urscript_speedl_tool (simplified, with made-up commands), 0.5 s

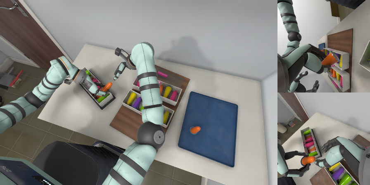R -133 512 330, -66 60 -45, -7 55 83, 37, tips 13 14 104, 18 65 105, 4 64 105. L -198 559 285, 49 80 34, -56 -1 83, 23, tips 13 -22 104, 18 -58 105, 3 -58 104. Base. Camera 760, -4 91 42, 100 5 0

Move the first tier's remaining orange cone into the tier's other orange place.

right: speedl(in_tool([0.003, -0.004, 0.023, -0.04, 0.01, 0.00]), a=5)
right: rq_move(165)
right: set_thumb([0.000, 0.008, 0.000])
right: set_index([0.000, -0.006, 0.000])
right: set_middle([0.000, -0.008, 0.000])
left: speedl(in_tool([0.000, 0.000, 0.000, 0.00, 0.00, 0.00]), a=5)
left: rq_move(228)
left: set_thumb([0.000, 0.000, 0.000])
left: set_index([0.000, 0.000, 0.000])
left: set_middle([0.000, 0.000, 0.000])
set_base([0.000, 0.000, 0.000])
